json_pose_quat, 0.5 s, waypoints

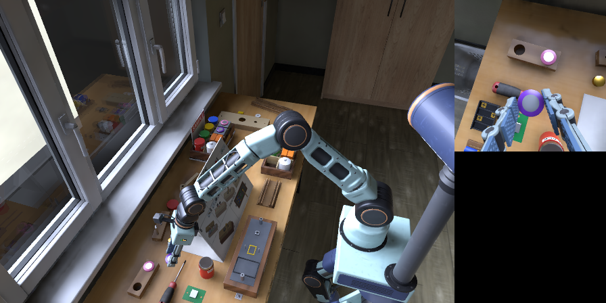R 629 231 168, 31 17 -94, 49 -87 0, 40. Base. Camera 209 788 1214, 26 -71 -66, -95 -31 -3
{"arm": {"position": [0.629, 0.231, 0.168], "rotation": [0.043, -0.951, -0.251, -0.172], "gripper": 0.040}, "base": [0.000, 0.000, 0.000]}

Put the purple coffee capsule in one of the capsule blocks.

{"arm": {"position": [0.495, 0.100, 0.219], "rotation": [0.046, -0.953, -0.251, -0.166], "gripper": 0.038}}
